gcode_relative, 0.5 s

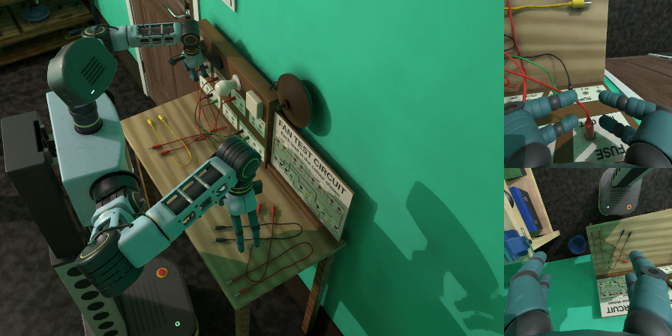R 316 -354 436, 0 0 -100, 0 100 0, 112, tips 19 -66 131, 19 66 131, -19 66 131, -19 -66 131. L 450 485 172, 5 19 -98, -14 97 18, 23, tips 19 20 109, 19 -20 109, -19 -20 109, -19 22 109. Base. Camera 104 -936 1382, 24 59 -77, 93 -36 2

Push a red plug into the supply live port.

T1 G91 G1 X-0.6 Y-0.1 Z0.2
T2 G91 G1 X-36.8 Y-26.3 Z5.4 A-1.2 B0.6 C15.8 S23.5
T2 M100 (ring) 0.0 -4.1 0.1
